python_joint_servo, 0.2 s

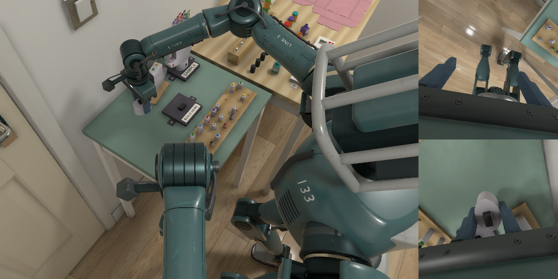R joints 103 32 -119 70 -72 73 -24, 577 -239 76, 2 -1 -100, 84 -55 2, 39. L joints 135 45 -98 118 -51 97 -107, 316 156 310, 0 0 -100, 0 -100 0, 110. Torso joints 313. Base. Camera 259 336 877, 9 -53 -84, -97 -25 5
right.servo_j([1.801, 0.551, -2.080, 1.214, -1.257, 1.279, -0.425])
right.gripper.move(0.039)
left.servo_j([2.351, 0.791, -1.703, 2.066, -0.887, 1.689, -1.861])
left.gripper.move(0.110)
torso.move(0.313)
base.move(0.000, 0.000, 0.000)

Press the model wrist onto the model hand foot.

right.servo_j([1.884, 0.728, -2.095, 1.454, -1.301, 1.300, -0.493])
right.gripper.move(0.029)
left.servo_j([2.352, 0.791, -1.702, 2.066, -0.886, 1.689, -1.860])
